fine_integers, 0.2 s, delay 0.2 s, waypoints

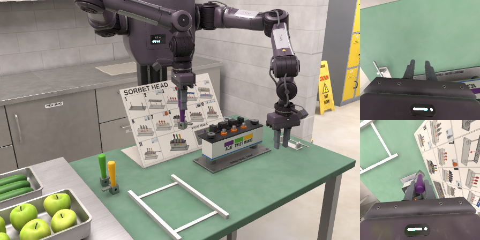R 411 -32 222, 0 -1 -100, -100 5 0, 22. L 561 290 73, 0 -1 -100, 0 -100 1, 26. Base. Camera 1497 -428 604, -88 31 -36, 34 94 -2
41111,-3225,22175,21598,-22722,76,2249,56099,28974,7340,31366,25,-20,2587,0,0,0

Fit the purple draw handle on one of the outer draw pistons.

42317,5915,24175,17593,-26036,38,967,56112,28933,7373,31377,-26,18,2587,-14,4,3
